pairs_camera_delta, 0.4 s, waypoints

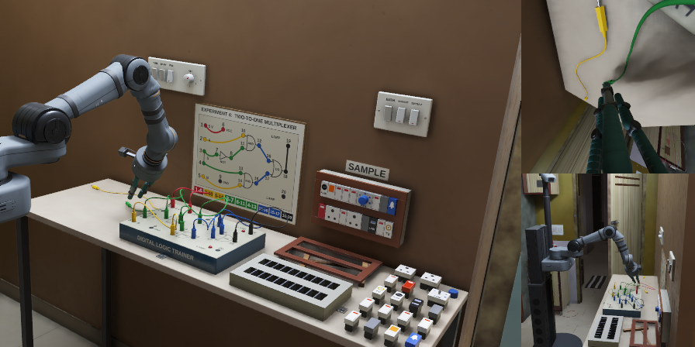R -419 64 1878, -43 56 71, 39 82 -41, 25. Base. Camera 682, 7 -96 -28

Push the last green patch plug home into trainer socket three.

position x=-27 y=+21 z=+33 rotation rx=-1.1 ry=+4.2 rz=+0.5 | base forward=+0 left=+0 turn_left=+0.0
